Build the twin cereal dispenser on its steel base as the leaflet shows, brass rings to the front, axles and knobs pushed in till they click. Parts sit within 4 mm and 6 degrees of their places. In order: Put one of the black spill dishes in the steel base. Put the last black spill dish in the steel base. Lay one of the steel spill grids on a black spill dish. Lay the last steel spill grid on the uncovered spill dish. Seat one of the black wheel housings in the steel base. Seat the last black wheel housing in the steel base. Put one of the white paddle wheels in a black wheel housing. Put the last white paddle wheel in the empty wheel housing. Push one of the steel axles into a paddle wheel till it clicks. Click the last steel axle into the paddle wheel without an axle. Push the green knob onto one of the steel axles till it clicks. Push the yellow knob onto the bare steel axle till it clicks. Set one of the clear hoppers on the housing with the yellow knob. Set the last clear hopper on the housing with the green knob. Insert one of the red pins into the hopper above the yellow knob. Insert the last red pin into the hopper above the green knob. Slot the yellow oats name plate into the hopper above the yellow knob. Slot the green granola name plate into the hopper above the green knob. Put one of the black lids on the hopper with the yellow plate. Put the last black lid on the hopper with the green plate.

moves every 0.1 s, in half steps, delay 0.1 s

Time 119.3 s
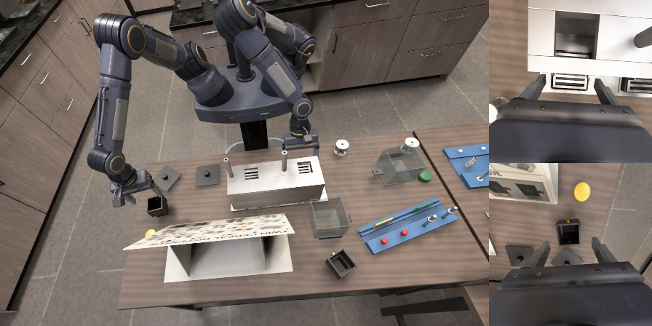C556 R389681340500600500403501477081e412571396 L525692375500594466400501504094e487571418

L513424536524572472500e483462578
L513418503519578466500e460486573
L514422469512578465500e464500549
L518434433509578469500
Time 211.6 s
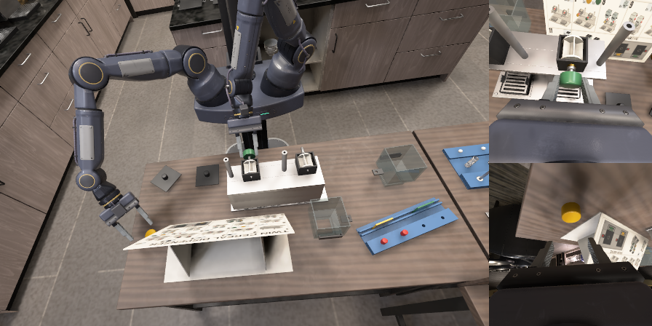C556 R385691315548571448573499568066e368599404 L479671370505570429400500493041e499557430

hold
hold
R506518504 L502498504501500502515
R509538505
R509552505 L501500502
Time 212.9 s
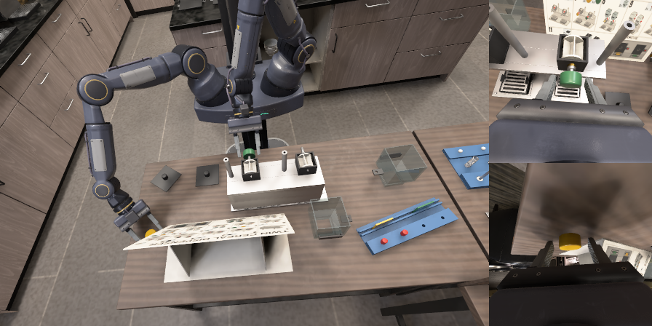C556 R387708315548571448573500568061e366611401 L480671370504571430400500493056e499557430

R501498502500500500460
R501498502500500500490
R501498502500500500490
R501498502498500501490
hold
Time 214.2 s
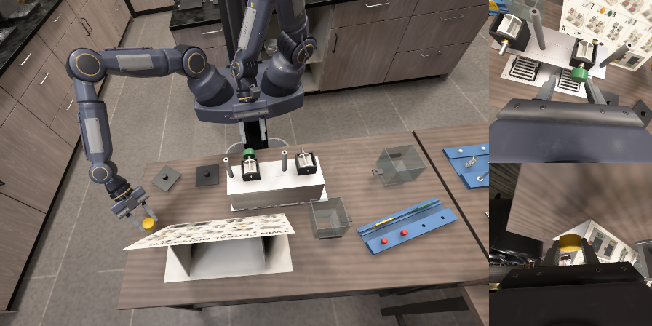C556 R392690321542574448565515575040e368595407 L487661378505575434405483474056e512550439

R557400557488470539500 L595474498514434551500
R563406560489470537500 L598480492511434550517
R572414565489468537500 L602488485511434546500
R580422568489468537500 L606494484511434544507
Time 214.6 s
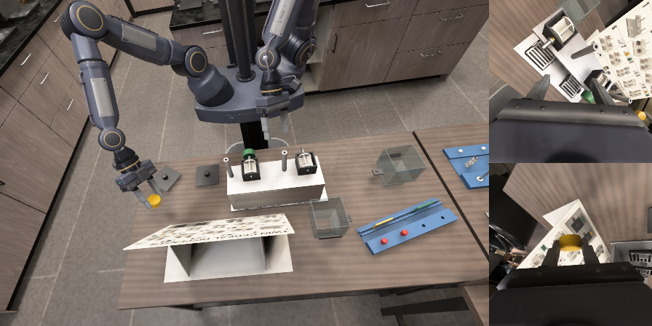C556 R404670333532580448541538583040e379571419 L507656377504582444439458433078e536547446

R587434568489468532500 L607498478511436541500
R595444571490468529500 L611502476511436539507
R599458569491468527500 L609506477512436534500
R603468568493470526500 L607510481516438532507
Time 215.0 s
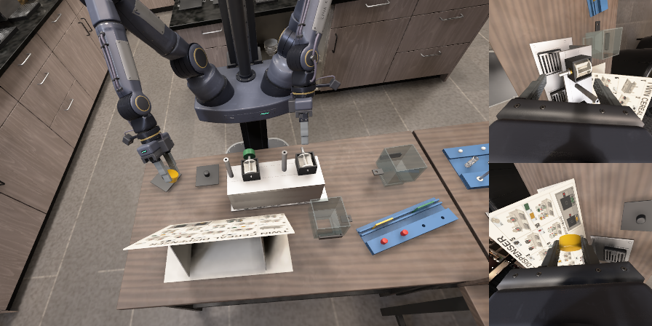C556 R426656349524582448506552585040e397554435 L532656372504589454497454411092e550549450

R598478563492470524500e535478539 L600512486516442528500
R596480560491470522500 L593514490519444524500
R600484562489466523500 L595516493522442522507
R608486565487462524500 L601518497524438522500
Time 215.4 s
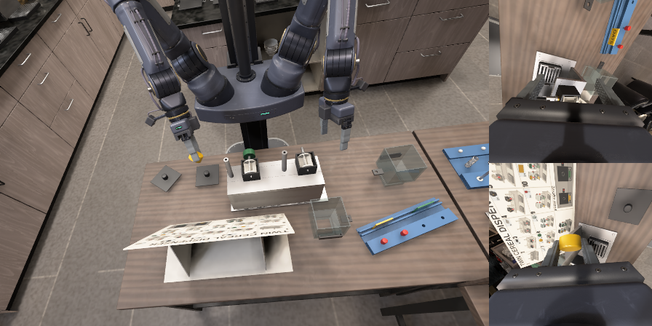C556 R443652360521583448483555582040e403551441 L550659369502594466536468412106e553550447

R614492564485460528500 L608522498525434519504
R613496562483458529500 L607522496525432514500
R616502559482456531500 L611520490524430513500
R616510550480456532500 L609518486521428510500
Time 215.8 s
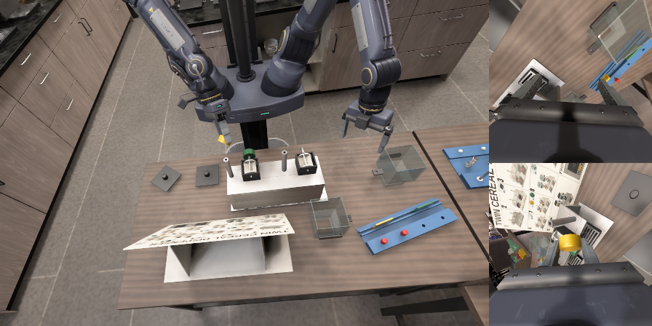C556 R466651373520581445449557565040e410548441 L572663368501599485576489436110e555553436

R616520541480456537500 L607518483517428507500
R616528532479458539500 L607516481513428505500e514546424
R613536522480458541500 L597514479510436502500e516548432
R612542514481458543500 L576510483505448502500e516544447
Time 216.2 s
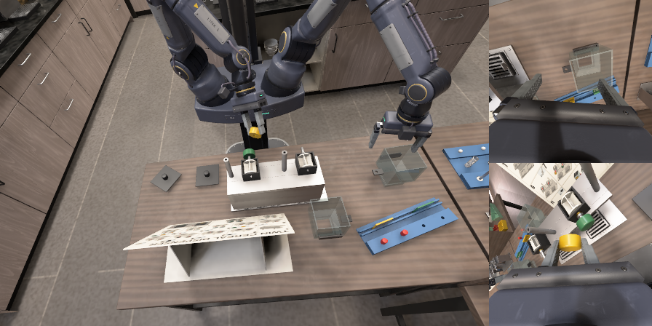C556 R491656380516578439419545537040e432548433 L595667363500600498598500482110e558562420

R611546508481460547500 L554506487503462501500e515534463
R607548505481464547500 L532502493502476499500
R595546502485468543500 L516500497502488499500
R573538499490474534500 L504500500
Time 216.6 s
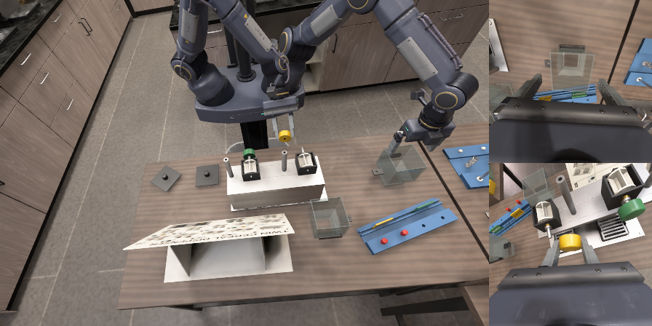C556 R514666381507573432402517507040e462557428 L606669361499600500600501507110e561569411

R549526496492482524500 L498496501499500498500
R528518497494488514500
R515508499497494508500
R505502502 L498498501
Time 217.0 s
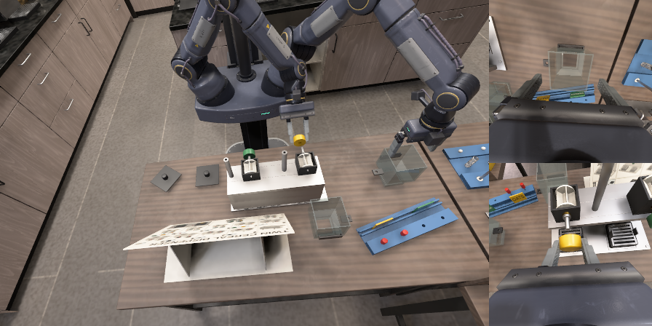C556 R524672381504571429400500495040e476566427 L606669361500600500600500507110e561570411

hold
hold
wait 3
R494498501 L495498503
hold
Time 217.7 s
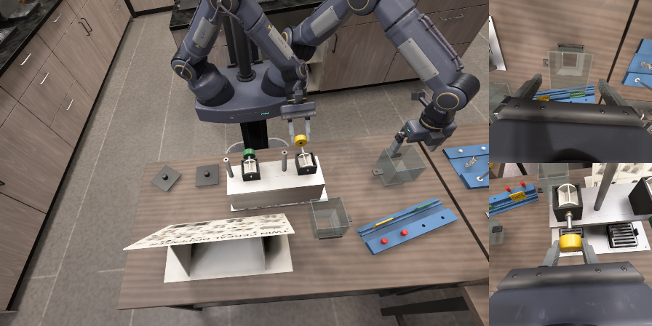C556 R524672381503571430400500495040e477566427 L606669360500600500600500507110e561570411

L496496502
hold
hold
R499498498499498498500
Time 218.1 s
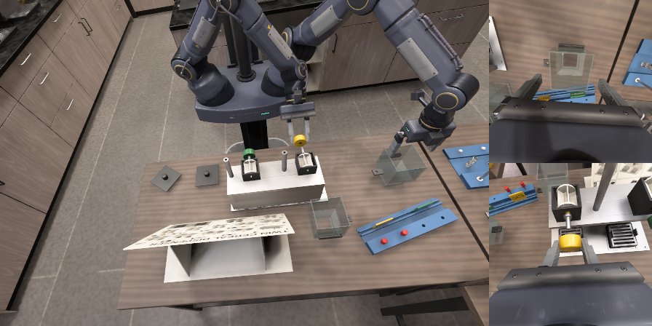C556 R524672381503571430400500495040e476566427 L606669360500600500600500507110e561569411

R501496493499496498500
R501496488
R499498485
R498498483
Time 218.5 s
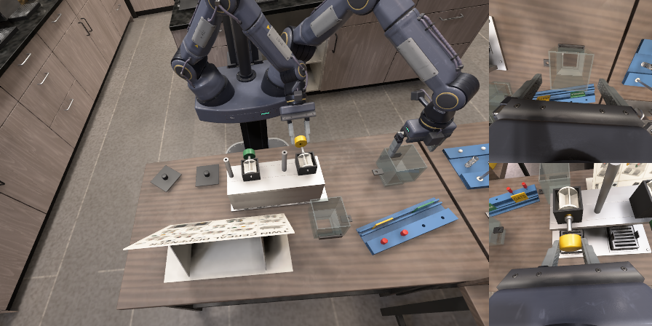C556 R524671379505571429400500493040e476566426 L606669360500600500600500507110e561569411

R498498483
R499498485
R499500489
R499498494
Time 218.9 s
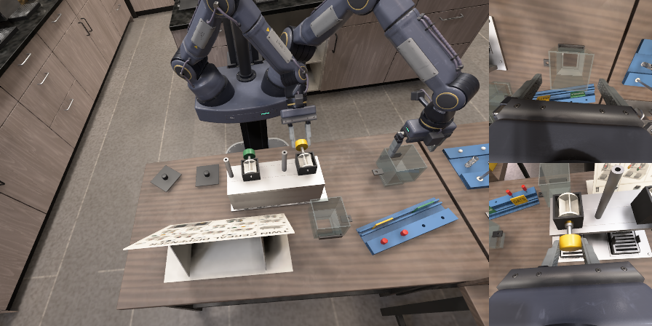C556 R524671375505571430400500493040e476566424 L606669360500600500600500507110e561569411

hold
hold
hold
R498498492
R499498480
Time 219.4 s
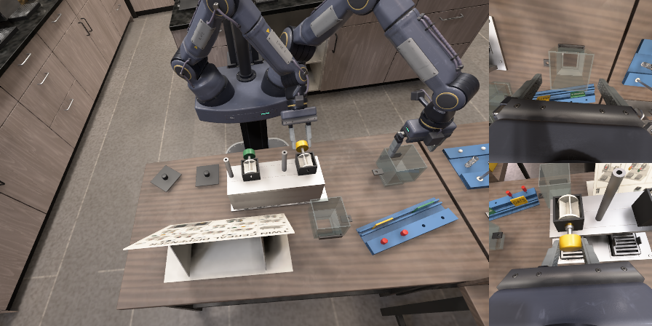C556 R524671374505571430400500493040e475567424 L606669360500600500600500507110e561569411

R499498476
R499498480
R498500479
hold
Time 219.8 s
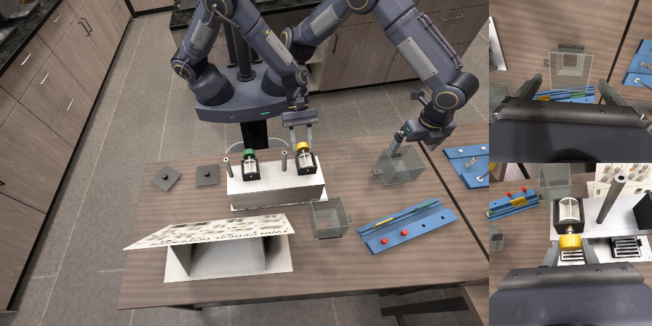C556 R525671372505572430400500493040e475567422 L606669361500600500600500507110e561569411

hold
R497502490
R496502497
R497500504
R496500506
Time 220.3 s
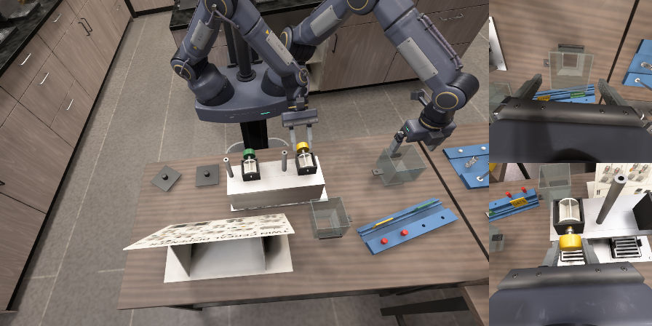C556 R525671372505571430400500493040e475567423 L606669360500600500600500507110e561570411

R496498506
hold
hold
hold
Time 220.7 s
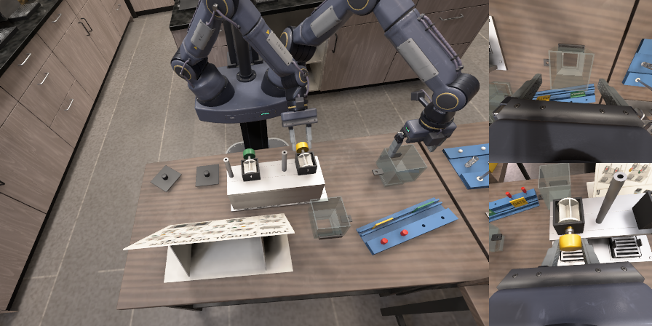C556 R524671373505571430400500493040e475567423 L606669360500600500600500507110e561569411

R499498503500500500516 L496524502500496500500
L496548504500494500500
L497560504
L499552503
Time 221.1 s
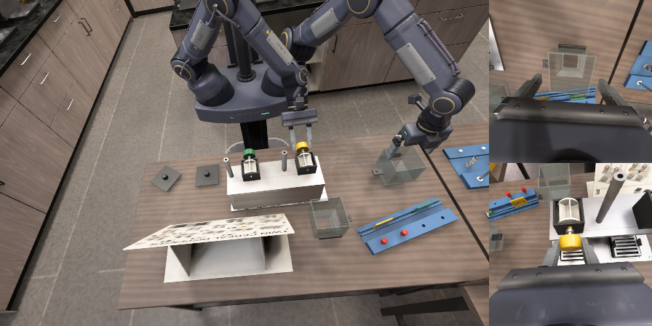C556 R525671373505571430400500493040e475567423 L605674360500600500600500509110e562571409

L497540504
L496526502498500501460
L498514501500500500460
L499504503499500498460
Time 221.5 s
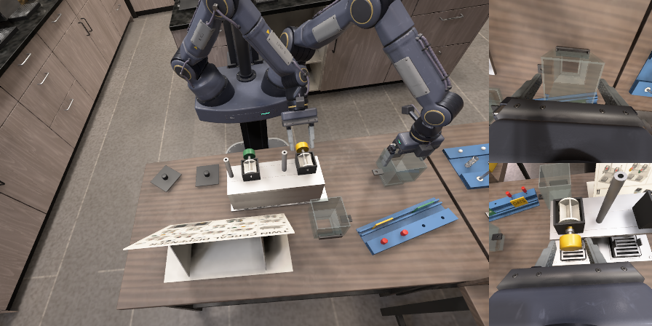C556 R525671373505571430400500493056e475567423 L605683361499600500599501510110e564576406

L498498501499500498460
L498496501500500500460
L498498501500500500490
L499496503500500500490
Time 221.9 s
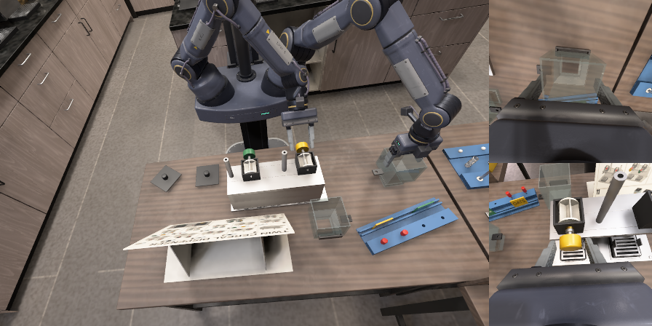C556 R525671373505571430400500493056e475567423 L605684361500600500599500510094e564576406

L497496504500500500490
hold
hold
hold
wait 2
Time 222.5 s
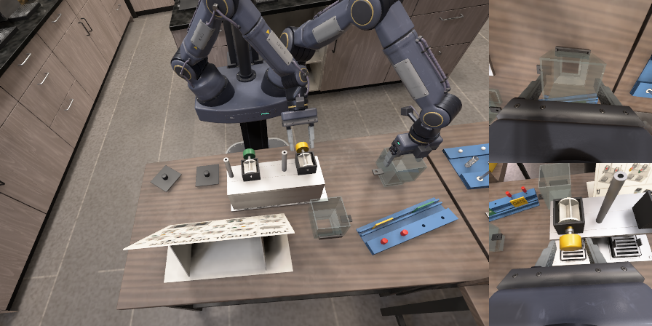C556 R525671373505571430400500493056e475567423 L605684361500600500599500510094e564576406

R496480520 L491470500
R490460538500504496500 L479440502497500499500
R463446538505518484500 L450416502494502501500
R434446524512534470500 L421408503491504504500
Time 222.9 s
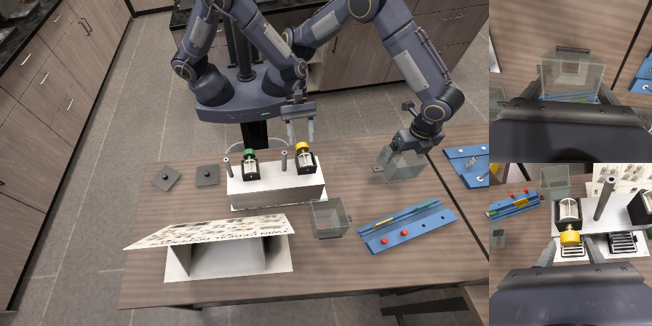C556 R522665378505572430400505498056e470562427 L601674361500600498600501510094e560569411

R414450507515548459500 L402406501492506506500
R406454500516556456500 L396408502494508505500
R402454495516560456500 L394408503496508504500
R402456495516560456500 L394410503498508505500
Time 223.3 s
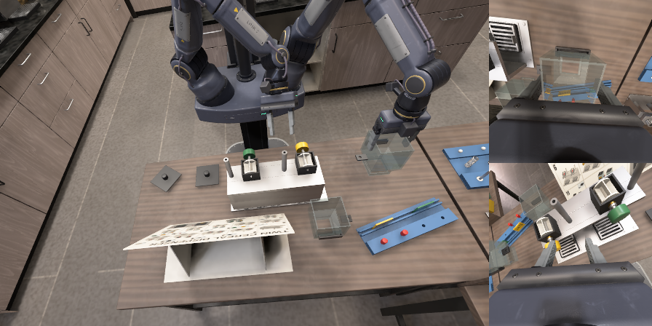C556 R506656379503577436409529531056e455554428 L583658361497600493600504505094e554559422

R399454494515562454500 L389412501501510506500
R403456497515560457500 L387418502503508505500
R403456497513560458500 L385426501506504504500e469484528
R400456496511564459500 L378436498507500501500
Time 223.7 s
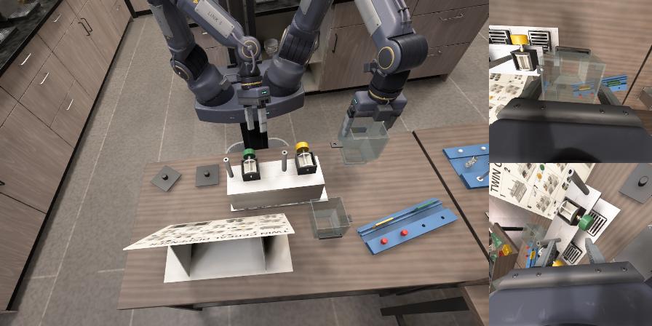C556 R486647378503583444444548568056e432548433 L561640361493600495600507500094e549552434

R400456496511564459500 L374456493507494496500
R403458497512562461500 L378476491505490493500
R401458498513564463500 L395492491505492491500
R399456499513566463500 L418500492503496492500
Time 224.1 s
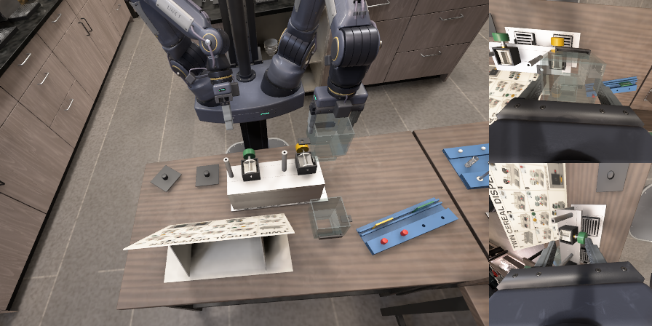C556 R465638377504586449495551586056e410548444 L536633359496600499600504505094e541550435

R401454498514568464500 L446504495500498496500
R403454497512568465500 L468504498499498498500
R405456498513568467500 L487502500
R403456497514570469500
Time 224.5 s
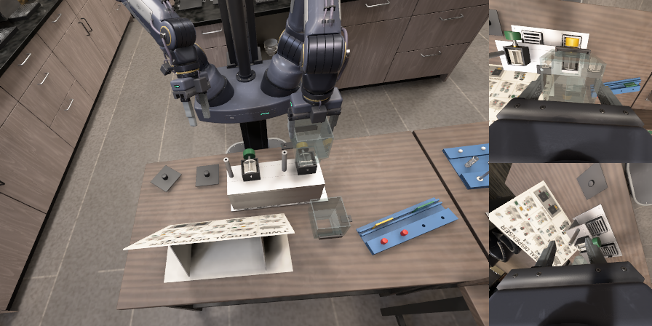C556 R445629376504590456549537579056e396552458 L525634358500600500600500507094e535550432

R403456494513570471500
R406456495511570472500
R406456495509570473500
R411458497508568476500e494506519
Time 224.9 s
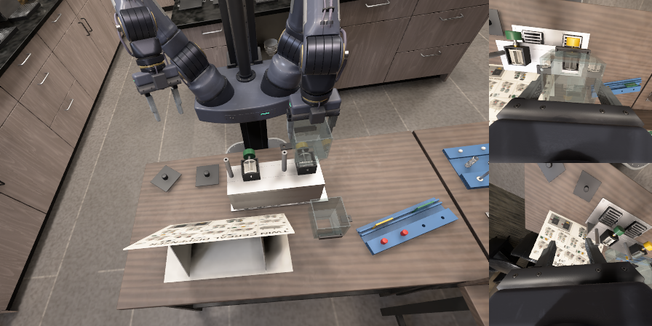C556 R425620375503592462587516546056e391555467 L525634358500600500600500506094e534551432

R428466498506556481500
R445474498505542487500
R464484500505528491500
R478488500502518495500
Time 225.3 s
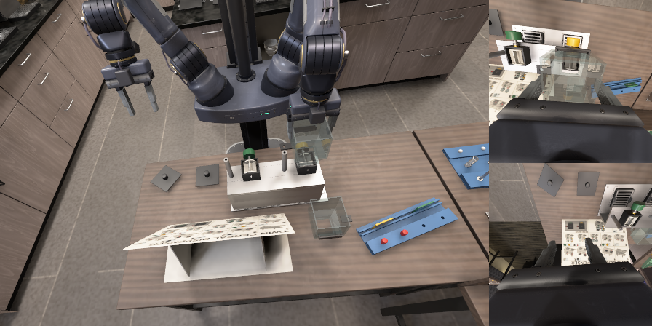C556 R410613374502594466600501509056e391556470 L525634358500600500600500506094e534551432

hold
R496496502500502500500
R501498502
hold
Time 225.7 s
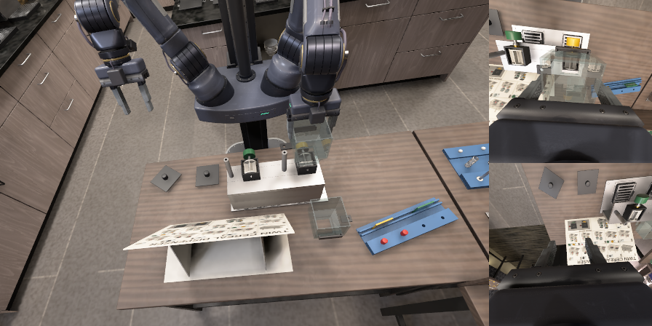C556 R408613374502594466600500506056e391555470 L525634358500600500600500506094e534551432

hold
hold
R504500503 L502498504
L504498503
R504498503
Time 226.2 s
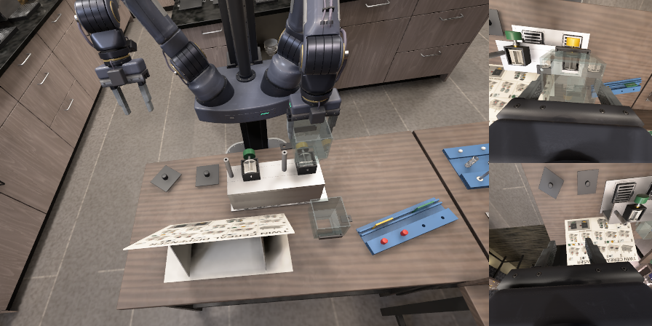C556 R409613374502594466600500506056e391555470 L525634358500600500600500506094e534551432

hold
R502498504
hold
L504502507496500502500
L512508514490500507500
L516510519486500512500
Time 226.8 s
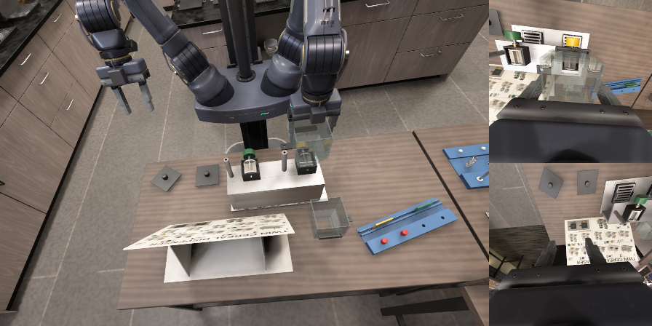C556 R409613374502594466600500506056e391556470 L525634358499600499600501506094e535550433

L516508519487500511500
L509508513493500508500
L503512505
L499512498
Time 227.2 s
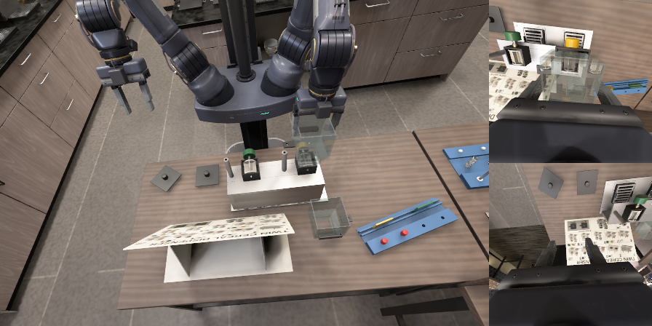C556 R409613374502594466600500506056e391555470 L528637361492599491599509506094e541549439

L493506495
L488504488504502496500
L483508484513502487500
L484510486517500485500
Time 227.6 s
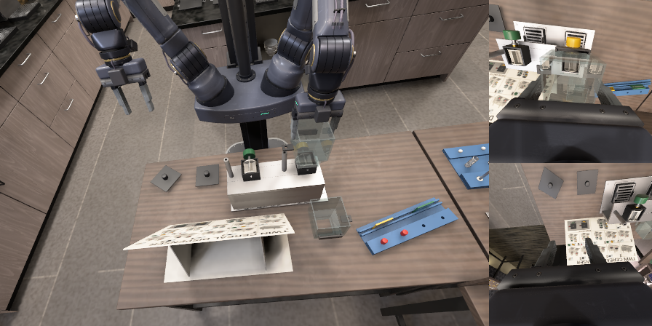C556 R409613374502594466600500506056e391555470 L526639359494600494600506506094e536550433

L494504496
L503500505501500497500
L505504506
L504508503500500500500
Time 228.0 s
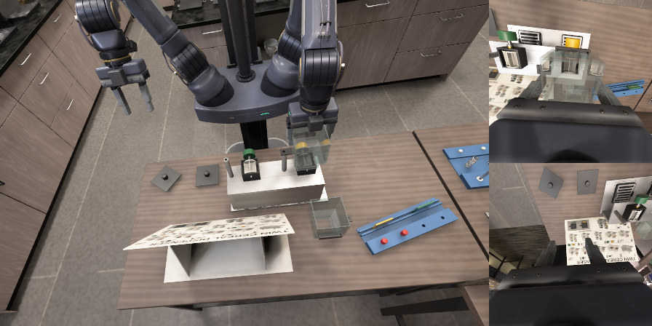C556 R409613374502594466600500506056e391556470 L525640358500600500600500506094e533551430

hold
hold
hold
L502504504500500500514
L501502502
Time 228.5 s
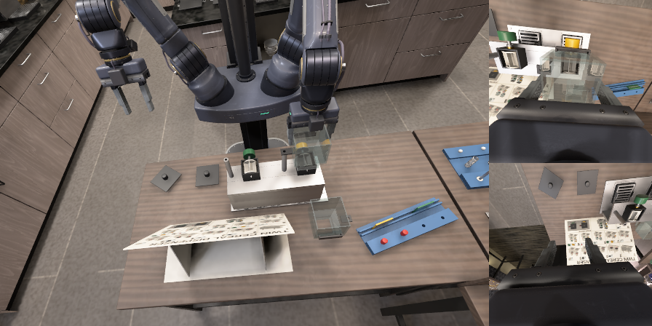C556 R409613374502594466600500506056e391555470 L525640358500600500600500506094e534551430

L501500502
hold
hold
hold
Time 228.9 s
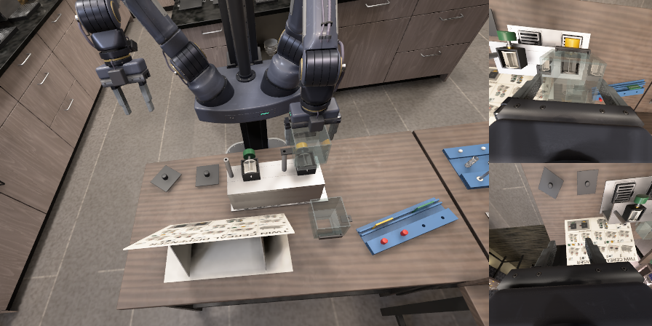C556 R409613374502594466600500506056e391556470 L525641358500600500600500506108e534551430

hold
hold
L501472502
L501444502
L503424496500496500500
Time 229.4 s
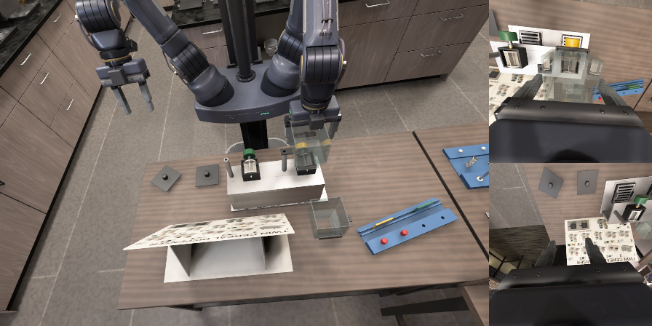C556 R409613374502594466600500506056e391556470 L525635358500600500600500506108e534551431

L508430485500486500500
L521466452500466504500e481512465
L533512421502444508500
L538548410502434508500
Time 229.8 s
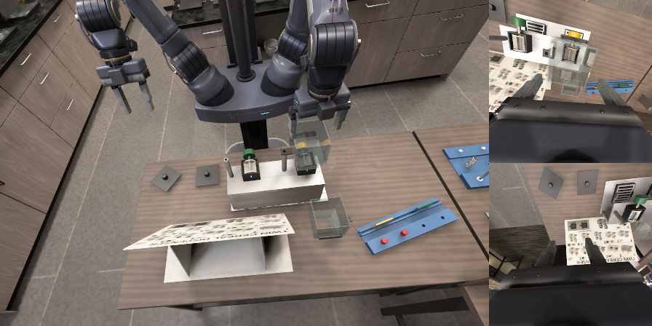C556 R409613374502594466600500506056e391555470 L528627351498600500597502522108e533551430

L536564415501430506500
L531576427501426502500
L526584436502424499500
L518586442503422496500
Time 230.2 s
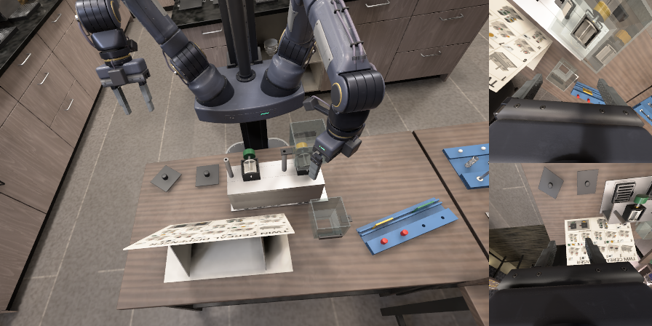C556 R409613374502594466600500506056e391555470 L535643332495600500569503572108e527564408

L514588446503420496500
L509586451502420495500
L507580456500424496500
L506566466500436496500
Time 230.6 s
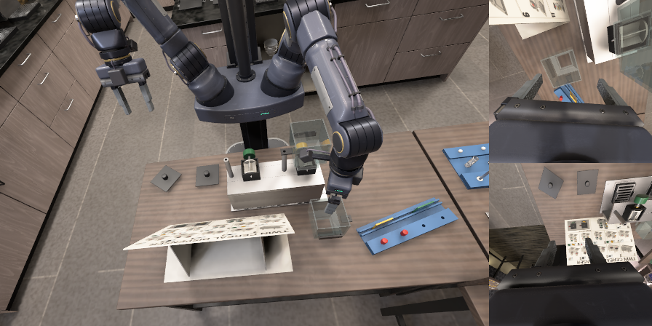C556 R409613374502594466600500506056e391555470 L537658323498600501527500596108e524575397

L504550476498450496500
L503532483499468498500
L502518490499480498500
L501508497
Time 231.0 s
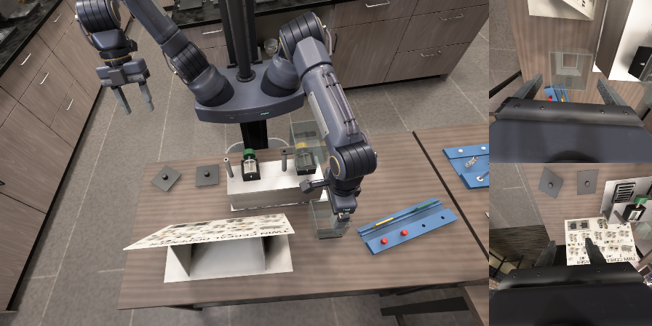C556 R409613374502594466600500506056e391556471 L538668317500600501495499600108e521584390

hold
hold
hold
L502524504498502501500
L502550504498504501500
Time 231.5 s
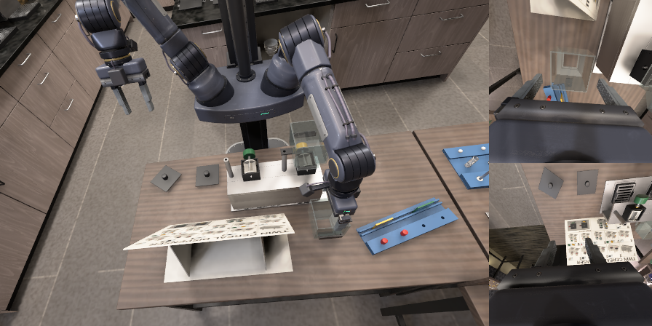C556 R409613374502594466600500506056e391555471 L537669317500600500493500600108e521585390

L502562504
L502554504
L502540504
L501526502500500500460
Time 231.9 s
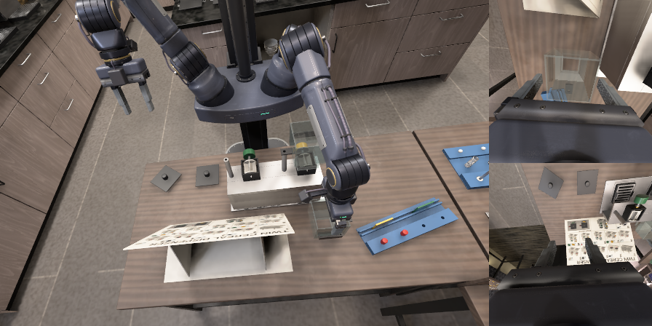C556 R409613374502594466600500506056e391555470 L538680317500600500494500600108e521589387

L501514502500500500460
L501506502500500500460
L501502502500500500460
L501500502500500500460
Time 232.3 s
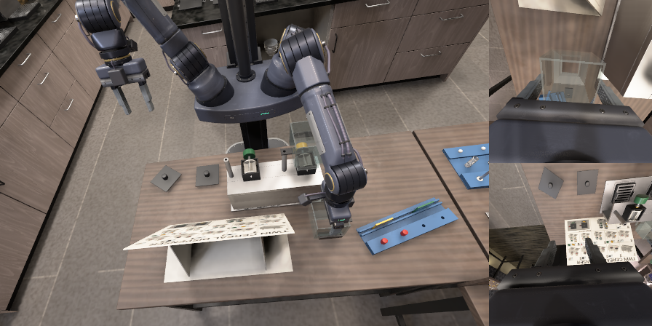C556 R409613374502594466600500506056e391555471 L538684317500600500494500600094e521591386

L501500502500500500490
L501500502500500500490
L501500502500500500490
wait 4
L497470504500506500500e493488508
L493440504498516501500
L479412506496538500500
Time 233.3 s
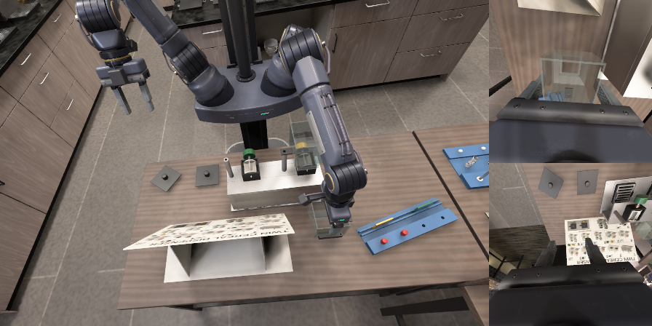C556 R409613374502594466600500506056e391556470 L537681318500600500497500600094e520588388

L468402511495562498500
L458402514495578498500
L454406516494586496500
L453416517494588496500
